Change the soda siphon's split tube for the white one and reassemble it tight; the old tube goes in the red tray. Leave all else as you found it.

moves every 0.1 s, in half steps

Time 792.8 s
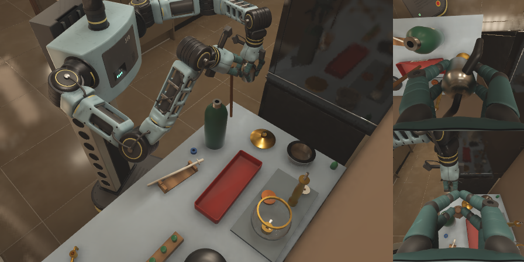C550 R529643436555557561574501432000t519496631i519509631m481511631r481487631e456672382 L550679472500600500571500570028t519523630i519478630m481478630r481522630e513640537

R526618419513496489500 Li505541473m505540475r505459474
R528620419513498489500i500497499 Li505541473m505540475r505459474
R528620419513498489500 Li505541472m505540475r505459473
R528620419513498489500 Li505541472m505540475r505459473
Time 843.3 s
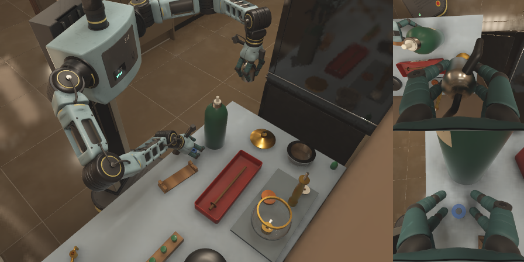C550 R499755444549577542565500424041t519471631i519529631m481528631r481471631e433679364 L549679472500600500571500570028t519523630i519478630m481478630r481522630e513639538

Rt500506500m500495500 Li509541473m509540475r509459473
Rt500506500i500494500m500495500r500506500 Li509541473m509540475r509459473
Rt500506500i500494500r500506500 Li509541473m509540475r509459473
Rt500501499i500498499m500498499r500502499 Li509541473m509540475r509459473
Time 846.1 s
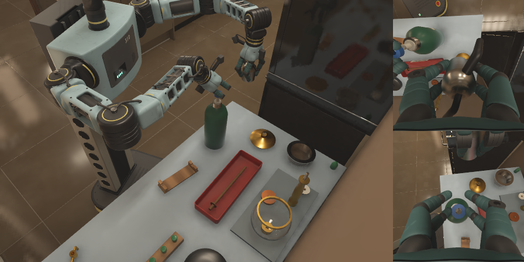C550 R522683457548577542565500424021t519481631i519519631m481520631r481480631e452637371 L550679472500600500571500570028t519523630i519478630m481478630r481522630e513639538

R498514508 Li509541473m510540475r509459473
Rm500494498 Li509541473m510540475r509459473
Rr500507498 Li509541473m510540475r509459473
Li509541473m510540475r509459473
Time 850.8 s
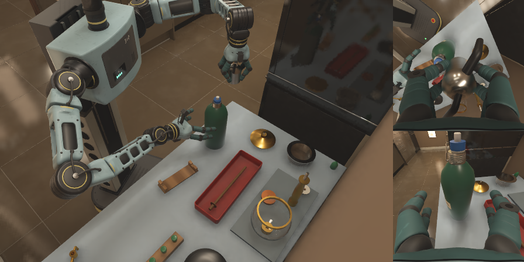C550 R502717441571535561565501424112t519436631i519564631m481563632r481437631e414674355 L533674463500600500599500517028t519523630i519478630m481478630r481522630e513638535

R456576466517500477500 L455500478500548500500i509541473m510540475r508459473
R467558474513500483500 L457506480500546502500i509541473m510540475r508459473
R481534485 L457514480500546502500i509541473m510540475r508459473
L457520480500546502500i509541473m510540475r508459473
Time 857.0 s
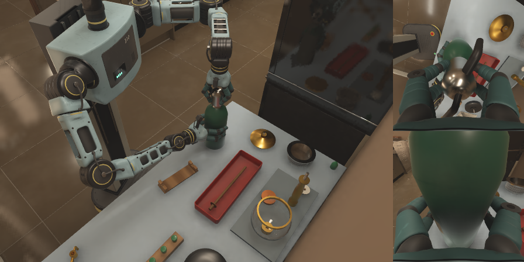C550 R520733456574524563565500424084t519451631i519551631m481551632r481451632e421698375 L520695456500600500594500466028t519523630i519478630m481478630r481522630e514647532

L498506500500504500500i509541473m511540475r508459473
L498508500500532500500i509541473m511540475r508459473
L498504500500566500500i509541473m511540475r508459473
R498500498 L498502502500594500500i509541473m511540474r508459473
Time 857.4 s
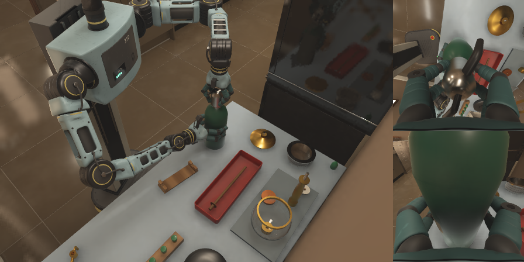C550 R520733456574525563565500424084t519451631i519551631m481551632r481451632e422698375 L520696456500600500585500447028t519522630i519478630m481478630r481522630e514648532

L498502502500606500500i509541473m511540474r508459473
L498502502500610500500i509541473m511540474r508459473
L498502502500612500500i509541473m511540475r508459473
L498502502500612500500i509541473m511540475r508459473
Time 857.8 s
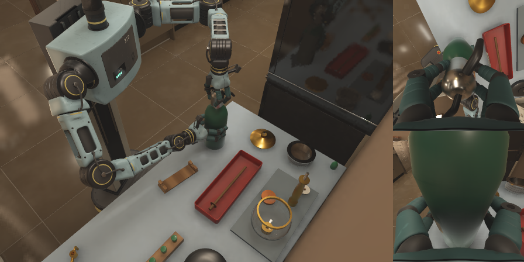C550 R520733456574524563565500424084t519451631i519551631m481551632r481451632e422698375 L520696456500600500539500408028t519522630i519479630m481478630r481522630e514648532

L500502502500608500500i509541473m511540475r508459473e502496502
L500496502500580500500i509541473m511540475r508459473
L498492502500546500500i509541473m511540475r508459473
L498490502i509541473m511540475r508459473
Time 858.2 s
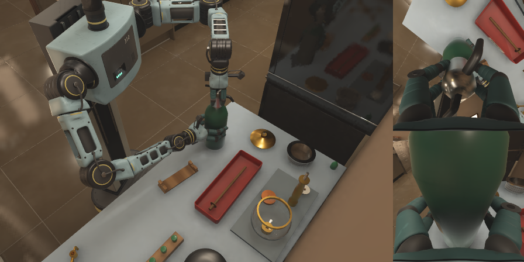C550 R520733456574524563565500424084t519451631i519551631m481551632r481451632e422698375 L520696456500600500497500400028t519522630i519479630m481478630r481522630e514647532

L498490502i509541473m511540475r508459473
Li509541473m511540475r508459473
Li509541473m511540475r508459473
Li509541473m511540475r508459473
Li509541473m511540475r508459473
L496498500i509541473m511540475r508459473
Li509541473m511540475r508459473
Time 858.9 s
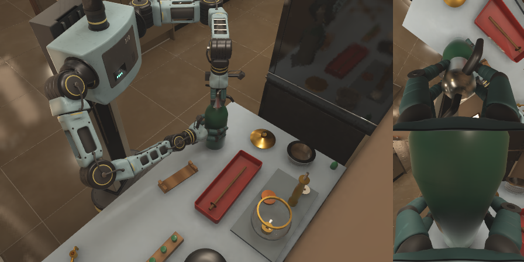C550 R520733455574525563565499424084t519451631i519551631m481551632r481451632e421698375 L520696456500600500496500400028t519522630i519478630m481478630r481522630e514647532

Li509541473m511540475r508459473
L498496502i509541473m511540475r508459473
L498498502i509541473m511540475r508459473
Li509541473m511540475r508459473
Li509541473m511540475r508459473
Li509541473m511540475r508459473
Li509541473m511540475r508459473
Lt499484495i505526488m504526489r504474488
Lt500499499i501503499m501502499r501497499
Lt500502500i500498500m500498500r500502500
Lt500504500i500496500m500496500r500503500
Lt499504500i500496500m500496500r500504500
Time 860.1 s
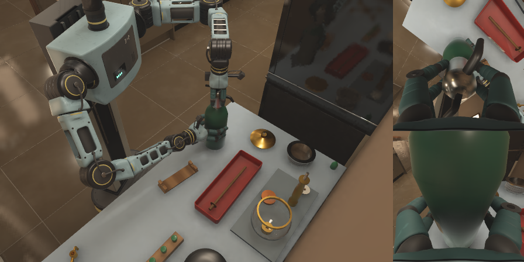C550 R520733455574524563565500424084t519451631i519551631m481551632r481451632e421698375 L520695456500600500496500400033t520525630i519476630m481476630r481525630e514647532

hold
L498500500i500498500m500498500
hold
L498490500
L498466502
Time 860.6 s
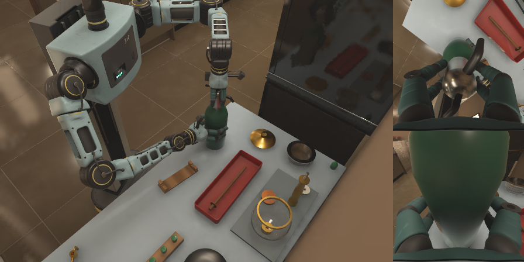C550 R520733455574525563565500424084t519451631i519551631m481551632r481451632e421698375 L520696456500600500496500400039t519529630i519473630m481473630r481528630e514647532

L498434502t500491501i500509501m500509501r500491501
L498402502t500489501i500510501m500510501r500490501
L499392488t500502501i500510501m500510501r500490501
L504406458t499496498i500506498m500506498r500493498
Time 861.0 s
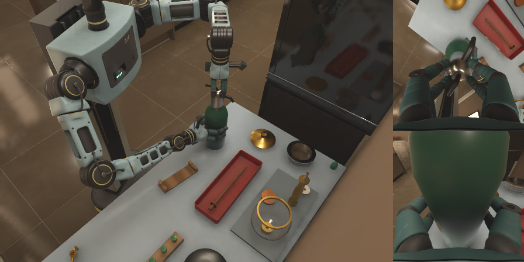C550 R520733455574525563565500424084t519451631i519551631m481551632r481451632e421698375 L520683455500600500496500400027t519523632i519479631m481479631r481522631e514642530

L499442438500498500500t500481493i500525489m500525489r500475489
L483484437500494500500t500473489i500531483m500534481r500468483
L462514456500490500500t500478491m500529484r500473485
L443530485500486500500t500506505i500490507m500492506r500508506
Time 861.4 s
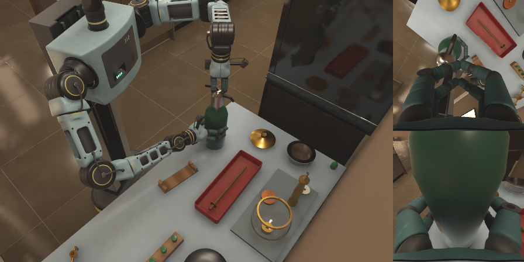C550 R520733455574524563565500424084t519451631i519551631m481551632r481451632e422698375 L518677446500600500499500400000t519508626i519498624m481495625r481506625e514638521

L433530518498482500500t500502502i500498503m500501501r500499501
L431524552498480500500t500490496i500515493m500518491r500482491
L449514581500476500500t500501501i500497502m500499501r500501501
L486506601500474500500t500493498i500510496m500512495r500489495
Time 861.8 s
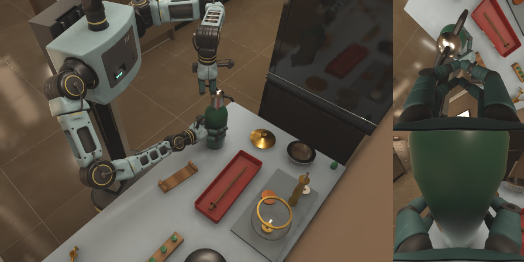C550 R520733455574524563565500424084t519451631i519551631m481551632r481451632e422698375 L508681452501600499510499400000t519509628i519497627m481495628r481506627e514641527

L524502601500474502500t500506503i500492504m500494503r500506503
L555502585502476502500t500503502i500489504m500492503r500507503
L575502558502476502500
L595502529502474500500t500501501
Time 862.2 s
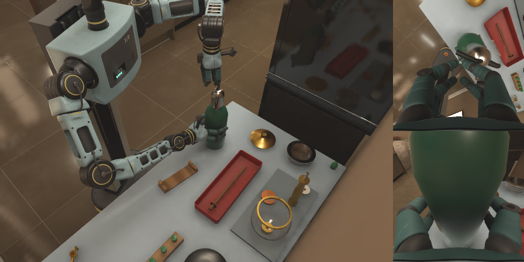C550 R520733455574525563565500424084t519451631i519551631m481551632r481451632e422698375 L515681466500600499523499403007t519513631i519489630m481489630r481512630e513642541

L602502496502474500500i500497501m500498501r500501501
L598500459500472500500t500501501
L572500424500472498500
L532500400500472498500
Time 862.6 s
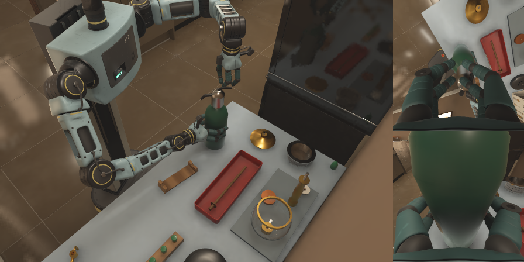C550 R520733455574525563565500424084t519451631i519551631m481551632r481451632e421698375 L530682462499600500538500408011t519513631i519487631m481486631r481509630e514642535

L490502395500474496500r500504501
L457500409500476496500r500505501
L430500432498476498500r500505501e497490448
L404500455498474498500r500503501
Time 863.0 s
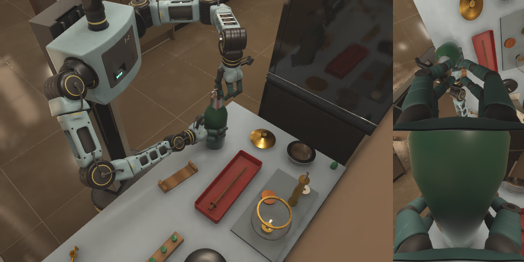C550 R519733455574524563565500424084t519451631i519551631m481551632r481451632e421699375 L527682447500600500551500414011t519514632i519487631m481487631r481513631e514641521

R500500502 L390500488498472500500r500500501
L390500528500472500500r500499500
L414500567500472500500m500499500
L454502602500472502500
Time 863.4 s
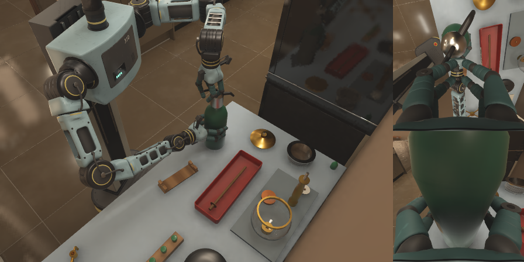C550 R519733455574524563565499424084t519451631i519551631m481551632r481451632e421698375 L512682447501600500562499422007t519514632i519491630m481487631r481514632e514640524

L496502610500472502500i500496502
L527500600500474502500i500496502
L554500577502476502500
L583500557502476502500i500499500
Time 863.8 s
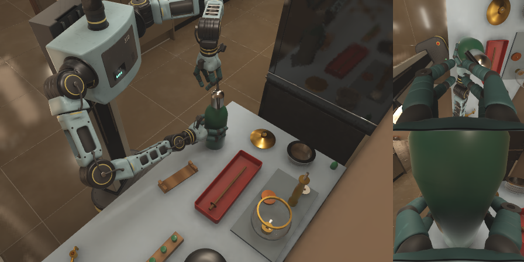C550 R520733455574525563565500424084t519451631i519551631m481551632r481451632e421698375 L512682464501600499575499433011t518513631i519486632m481487631r481513631e513642539

L601502528502474500500
L605502488502472500500t500500499i500501499
L587502445500472498500
L555502409500472498500
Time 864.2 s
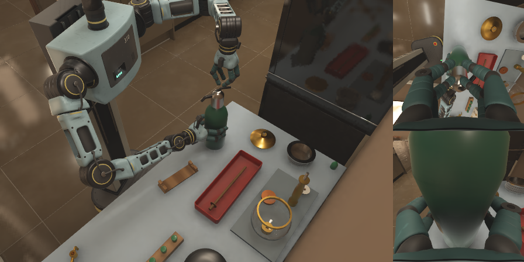C550 R520733455574525563565500424084t519451631i519551631m481551632r481451632e421698375 L528682465499600500584500445010t518513631i519487631m481487631r481510630e513642538

L516500395500474498500r500504501
L483500401500476498500r500504501
L453500415500476498500t500500501
L422500430498474498500r500501500
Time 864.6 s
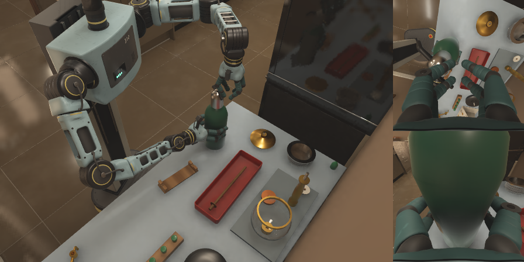C550 R520733455574524563565500424084t519451631i519551631m481551632r481451632e421698375 L529683449499600500591501458010t518513631i519487631m481487631r481514631e514641523

L400500458498472498500r500499500
L390500502498472498500r500499500
L399500547500472500500
L429500582500474500500i500495502e502498576
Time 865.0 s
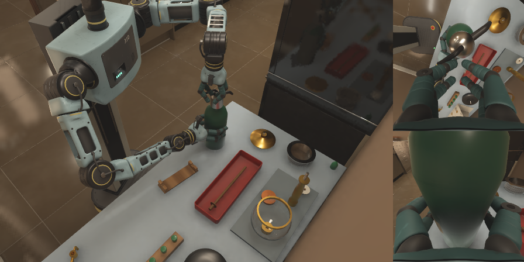C550 R520733455574524563565499424084t519451631i519551631m481551632r481451632e421699375 L513683446501600500596499472006t518513631i519490630m481487631r481513631e514641522

L465500598500474502500i500495502
L496500602500476502500i500495502
L529502596502476502500i500498501
L563502586502474502500i500501500
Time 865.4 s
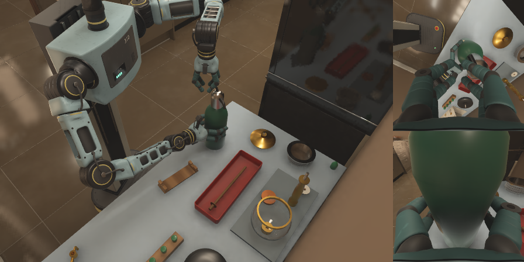C550 R520733455574525563565500424084t519451631i519551631m481551632r481451632e421698375 L510683461501600499599499486011t518512631i519485632m481487631r481513631e513641537

L591502557502472502500t501501500
L606500512500472500500
L598498467502472500500t500511499i500490499m500490500r500515501
L570490430502472498500t500519500i500481500m500481500r500528501
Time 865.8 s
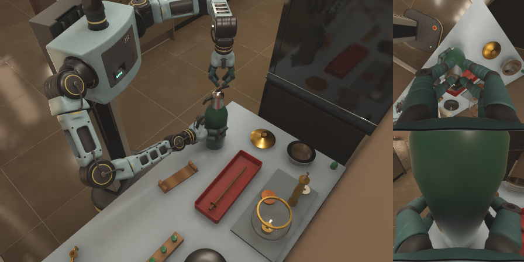C550 R520733455574525563565500424084t519451631i519551631m481551632r481451632e421698375 L525683466500600500600500502013t519515631i519486631m481486631r481512630e513642540

L526476425500476498500r500530500
L475462445
L444458469m500491500r500504500
L437470487m500491500r500496500
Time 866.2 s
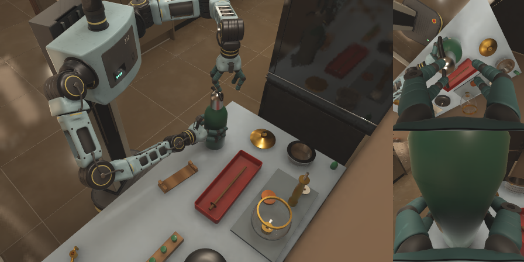C550 R520733455574524563565500424084t519451631i519551631m481551632r481451632e421699375 L526678456500600500599500512047t519531631i519469631m481471631r481539631e514639530

L452484495m500495500r500493500
L470494496m500499500
L486498499m500502500
hold
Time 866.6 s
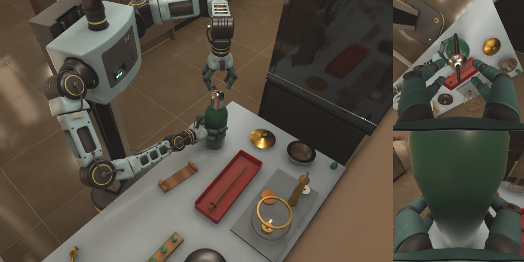C550 R520733455574525563565500424084t519451631i519551631m481551632r481451632e422698375 L520677456501600500599499512047t519532631i519468631m481466631r481533631e514638530

hold
hold
L498512500500504500500
L498528500502508500500
L498552500502508502500
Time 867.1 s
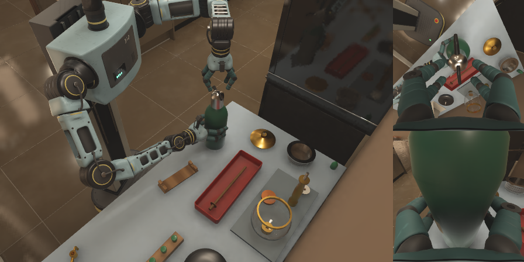C550 R520733455574525563565500424084t519451631i519551631m481551632r481451632e422698375 L520678456500600500599500511047t519532631i519468631m481468631r481532631e514639530

L498572500500508502500
L498582500
L498580500
L498564502
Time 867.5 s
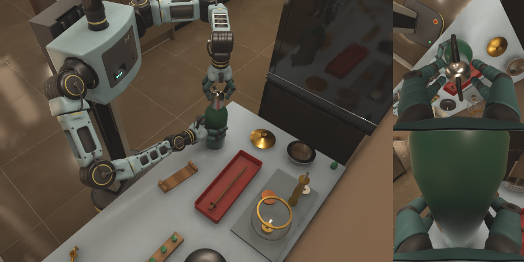C550 R520733455574525563565500424084t519451631i519551631m481551632r481451632e421698375 L520690455499600500600501507048t519532631i519468631m481468631r481532631e514645531

L498546502
L496526502
hold
hold
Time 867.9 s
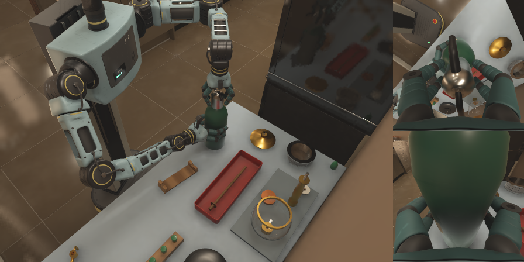C550 R520733455574525563565500424084t519451631i519551631m481551632r481451632e421698375 L520697456499600500600501507048t519532631i519468631m481468631r481532631e514647532

Lt500494500i500506500m500506500r500494500
Lt500488500i500512500m500512500r500488500
Lt500488500i500512500m500512500
Lt500489500i500512500m500512500r500488500
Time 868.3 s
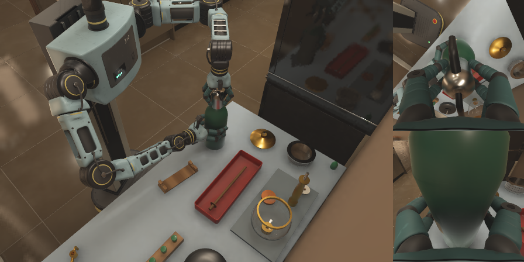C550 R520733455574525563565500424084t519451631i519551631m481551632r481451632e421698375 L520697456499600500600501507031t519523632i519476632m481474631r481526631e514647532

Lt500498499i500502499m500502499r500499499
Lt500487495i500519493m500520493r500481494
L498500500t500476488i500536481m500537481r500464482
Lt499468483i500545470m500547470r500454471
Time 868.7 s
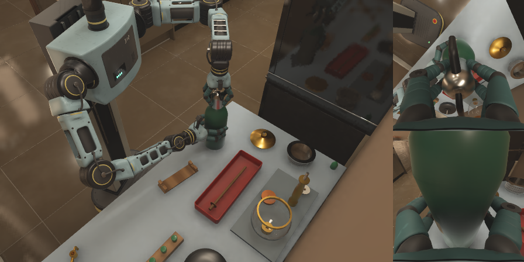C550 R520733455574525563565500424084t519451631i519551631m481551632r481451632e421698375 L520697456499600500600501507024t520520630i519479631m481476631r481524631e514647532

L498498500500504498500t499470484m500546471
L498498500500530498500t499472486i500543472
L498498500500558498500r500456473
L498498500502582500500t498473486
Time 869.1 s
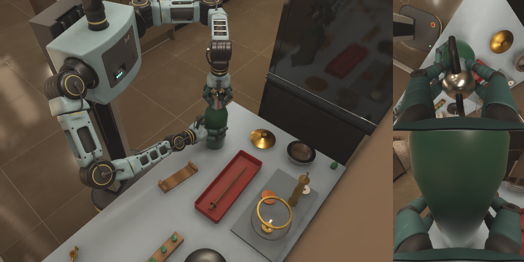C550 R520733455574525563565500424084t519451631i519551631m481551632r481451632e421698375 L520697456500600500600500494022t520518630i519480631m481476631r481524631e514648532

L498498500502592500500
Rr500551488 L498498500500596500500
L498498500500592500500e502496500
L498498502500574500500
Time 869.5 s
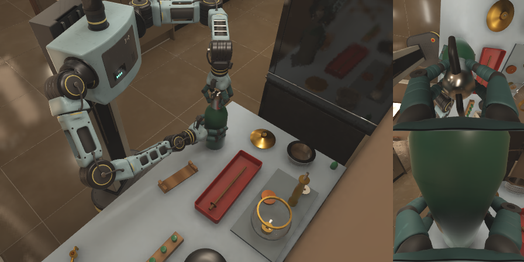C550 R520733455574525563565500424084t519451631i519551631m481551632r481451632e421698375 L520697456499600500580501440022t520518630i519480631m481476631r481524631e514648532

L498498502500552498500
L496498500500536498500
L496498500500528498500
L496498500500526500500
